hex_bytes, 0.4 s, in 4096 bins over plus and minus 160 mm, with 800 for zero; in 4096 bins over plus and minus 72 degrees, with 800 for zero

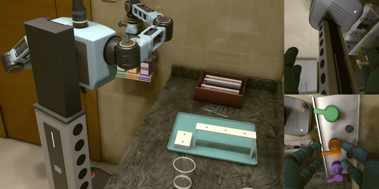R -41 657 1647, 0 100 0, 42 -1 91, 34, tips 19 -25 131, 19 26 131, -19 26 131, -19 -26 131. L -370 860 1489, 7 82 -56, 99 -13 -7, 112, tips 19 66 131, 19 -66 131, -19 -66 131, -19 66 131. Base. Camera 1644, 1 51 86, 100 -1 0

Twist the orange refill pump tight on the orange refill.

9064D05FE7AF77D3D7B24800800800800800800800800800800800800800800800800800800000800800800800800800800800800800800800800800800
